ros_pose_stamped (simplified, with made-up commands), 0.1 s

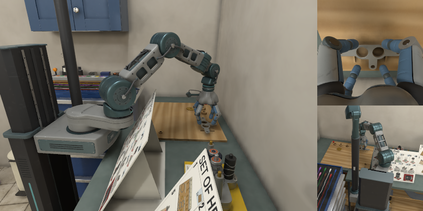R 596 250 860, 0 0 -100, 69 73 0, 78, tips 0 -48 157, 49 0 157, 0 49 157, -49 0 157. Base. Camera 447 -700 1292, -10 93 -36, 99 11 0
pose: {position: {x: 0.5961, y: 0.2496, z: 0.8596}, orientation: {x: 0.369, y: 0.929, z: 0.001, w: 0.000}}
gripper: {position: 0.0780}
thumb: {thumb_x: 0.0000, thumb_y: -0.0484, thumb_z: 0.1573}
index: {index_x: 0.0486, index_y: 0.0000, index_z: 0.1573}
middle: {middle_x: 0.0000, middle_y: 0.0486, middle_z: 0.1573}
ring: {ring_x: -0.0486, ring_y: 0.0000, ring_z: 0.1571}
base: {forward: 0.0000, left: 0.0000, turn_left: 0.000}

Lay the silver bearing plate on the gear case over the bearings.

pose: {position: {x: 0.5962, y: 0.2497, z: 0.8494}, orientation: {x: 0.369, y: 0.929, z: 0.001, w: 0.000}}
gripper: {position: 0.0786}
thumb: {thumb_x: 0.0000, thumb_y: -0.0486, thumb_z: 0.1573}
index: {index_x: 0.0494, index_y: 0.0000, index_z: 0.1574}
middle: {middle_x: 0.0000, middle_y: 0.0490, middle_z: 0.1574}
ring: {ring_x: -0.0490, ring_y: 0.0000, ring_z: 0.1572}
